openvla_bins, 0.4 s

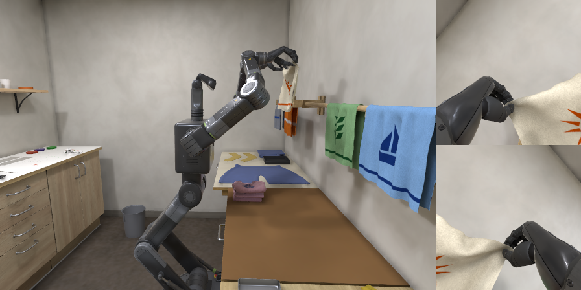R 370 -401 1274, 85 53 4, 53 -83 -18, 0, tips 16 42 123, 21 57 125, 4 57 125, -12 53 121, -28 53 109. L 386 -448 1532, 85 53 4, -52 83 18, 0, tips 16 -43 122, 20 -57 125, 4 -56 125, -13 -60 121, -27 -53 109. Base. Camera 1390, -1 -98 -18

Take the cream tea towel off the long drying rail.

123 131 129 128 128 126 0 128 128 128 128 128 128 128 128 128 128 127 128 128 128 128 123 131 128 128 128 127 0 128 128 128 128 128 128 128 128 128 128 128 128 128 128 128 128 128 128
